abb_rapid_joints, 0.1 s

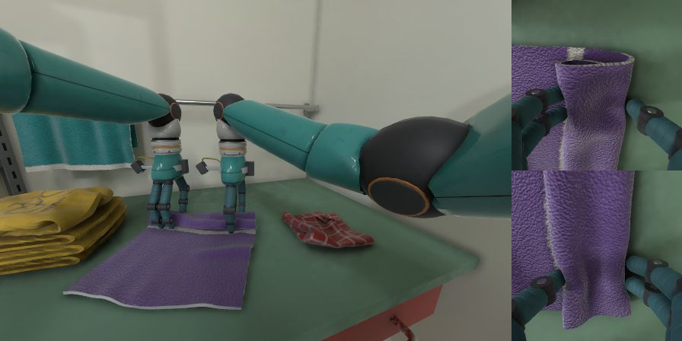R joints 71 9 -20 55 33 -108 50, 570 -65 883, -1 1 -100, 96 -29 -2, 58, tips 0 -39 146, 12 37 147, -12 36 147. L joints 91 15 -70 26 84 -86 -169, 615 73 885, -3 0 -100, 95 -31 -2, 58, tips 0 39 146, 12 -37 147, -12 -37 147. Torso joints 481. Base. Head -14 14. Camera 199 -23 1087, 94 -24 -24, -24 -97 0
T_ROB_R: MoveAbsJ [70.6,9.1,-20.4,55.4,32.9,-108.4,49.8], vmax, fine, tool0;
T_ROB_R: g_MoveTo 58.2;
T_ROB_R: Set_thumb [0.0,-38.6,145.5];
T_ROB_R: Set_index [11.5,37.0,146.8];
T_ROB_R: Set_middle [-11.5,36.4,146.8];
T_ROB_L: MoveAbsJ [91.4,14.8,-69.8,26.2,84.4,-85.7,-169.1], vmax, fine, tool0;
T_ROB_L: g_MoveTo 58.1;
T_ROB_L: Set_thumb [0.0,38.5,145.6];
T_ROB_L: Set_index [11.5,-36.8,146.6];
T_ROB_L: Set_middle [-11.5,-36.5,146.6];
Set_torso [481.3];
Set_base [0.0,0.0,0.0];
Set_head [-14.1,14.0];

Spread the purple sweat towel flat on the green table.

T_ROB_R: MoveAbsJ [70.6,9.2,-20.5,55.5,32.7,-108.0,49.7], vmax, fine, tool0;
T_ROB_R: g_MoveTo 36.8;
T_ROB_R: Set_thumb [0.0,-27.6,145.5];
T_ROB_R: Set_index [11.5,25.0,146.8];
T_ROB_R: Set_middle [-11.5,24.4,146.8];
T_ROB_L: MoveAbsJ [91.4,14.7,-69.7,26.1,84.3,-85.2,-169.1], vmax, fine, tool0;
T_ROB_L: g_MoveTo 36.7;
T_ROB_L: Set_thumb [0.0,27.5,145.6];
T_ROB_L: Set_index [11.5,-24.8,146.6];
T_ROB_L: Set_middle [-11.5,-24.5,146.6];
